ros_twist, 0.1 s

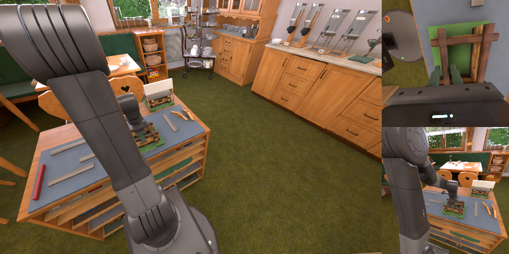R 448 -74 855, 0 0 -100, 100 -1 0, 26. Base. Camera -99 -44 1402, 61 -38 -70, -53 -85 0

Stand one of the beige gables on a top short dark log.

twist: {linear: {x: 0.013, y: -0.032, z: 0.122}, angular: {x: 0.00, y: 0.01, z: -0.09}}
gripper: {position: 0.026}
cmd_vel: {linear: {x: 0.000, y: 0.000}, angular: {z: 0.00}}
